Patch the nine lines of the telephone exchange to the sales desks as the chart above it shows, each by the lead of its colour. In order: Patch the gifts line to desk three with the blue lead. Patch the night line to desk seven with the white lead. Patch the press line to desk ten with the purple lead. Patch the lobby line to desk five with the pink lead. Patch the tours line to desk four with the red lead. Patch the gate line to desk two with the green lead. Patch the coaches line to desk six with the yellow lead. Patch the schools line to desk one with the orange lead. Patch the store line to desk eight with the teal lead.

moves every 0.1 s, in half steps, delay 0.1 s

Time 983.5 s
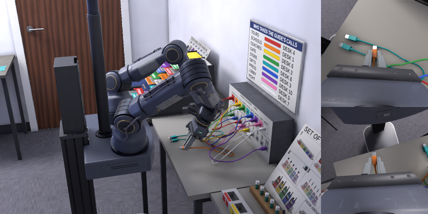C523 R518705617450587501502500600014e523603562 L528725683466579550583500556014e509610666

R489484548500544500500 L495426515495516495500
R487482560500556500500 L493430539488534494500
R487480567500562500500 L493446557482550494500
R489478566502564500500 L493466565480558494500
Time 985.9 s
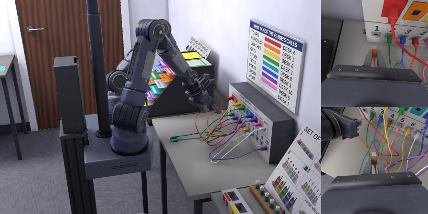C523 R550689679540587528558500419014e481583633 L573712722566574514522499402014e495602728

R553492516500546500500 L526496504
R536494512500530500500 L510498500
R518496506500516500500
hold
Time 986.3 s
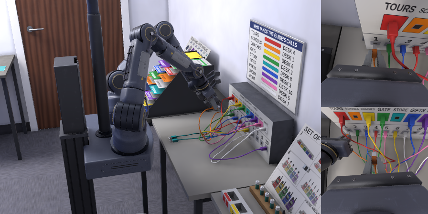C523 R560688682546588515532500405014e477590645 L577712723566574514521499402014e497603727

R501498496501502498500
R499500496
R498500499500500500500
hold
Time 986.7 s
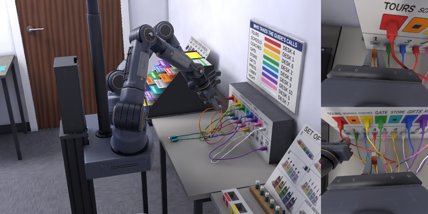C523 R561688682547587515530500405014e476590645 L577712723566574514521499402014e497603727

hold
L499496496
hold
hold
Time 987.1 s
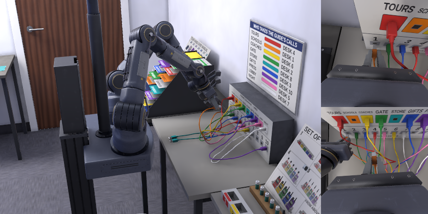C523 R560688682546587515530500405014e476590645 L577712722566574514521499402014e497603727

hold
L506500501500500498500
L515502501
L517502502
L515500501
